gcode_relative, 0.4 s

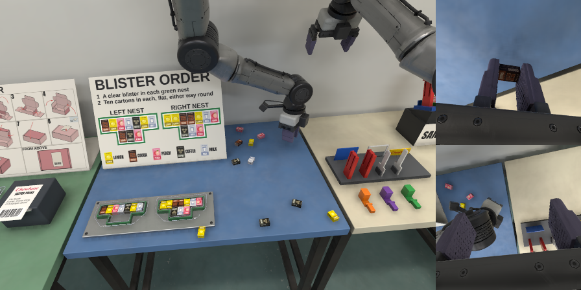R 269 -135 324, 37 0 -93, 0 -100 0, 94. L 223 -48 43, 0 0 -100, 77 -64 0, 25. Base. Camera -456 207 576, 78 0 -63, -6 -100 -6

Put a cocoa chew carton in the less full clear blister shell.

T2 G91 G1 X-34.3 Y71.9 Z10.9 A-0.1 B-0.2 C5.4 S19.7
